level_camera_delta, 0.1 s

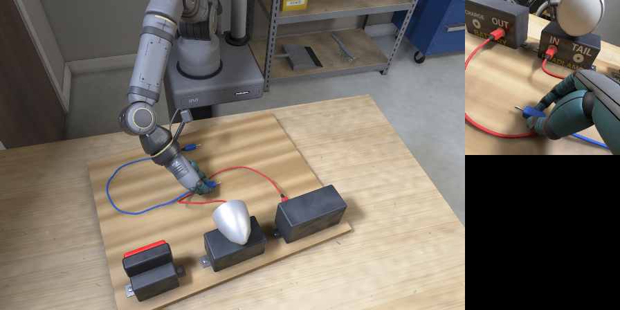R -44 680 481, 47 84 28, 36 10 -93, 1, tips 13 30 104, 13 51 105, 5 37 53. Base. Camera 718, 1 77 64, 100 -2 0

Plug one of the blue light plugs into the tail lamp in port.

R496479495500513500499t500505499i501495499m500500501 B500500500
